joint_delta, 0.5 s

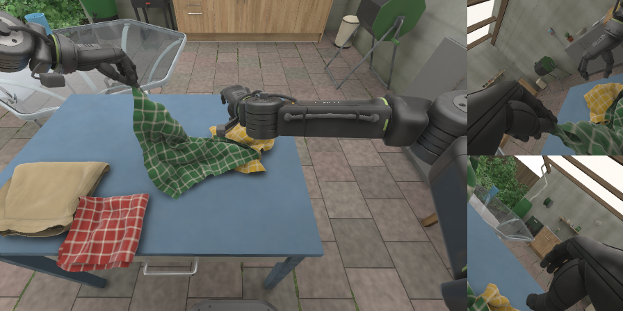R joints 90 29 -97 110 20 -60 85, 589 15 993, 47 17 -86, 81 30 50, 40, tips 13 13 104, 17 65 105, 3 66 105, -10 66 102, -23 68 92. L joints 146 58 -148 104 -31 24 139, 559 232 1091, 27 -26 -93, -66 65 -38, 0, tips 12 -39 105, 20 -41 105, 4 -41 107, -11 -38 102, -23 -39 92. Torso joints 678. Base. Head 0 50. Camera 131 1 1344, 64 0 -77, 0 -100 0

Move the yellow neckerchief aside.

R525556503527571521456499t500500500i500500500m500500500r499500501l500500500 L501500499500500500501500t502485494i497509496m500507497 E500499
